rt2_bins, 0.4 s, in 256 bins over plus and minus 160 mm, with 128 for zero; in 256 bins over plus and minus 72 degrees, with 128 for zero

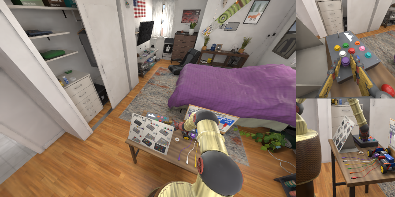R 706 12 85, 53 60 -60, 75 -66 0, 32. Base. Camera 64 190 1021, 76 0 -66, 0 -100 0

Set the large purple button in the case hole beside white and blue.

0 128 128 128 128 128 128 163 128 128 128
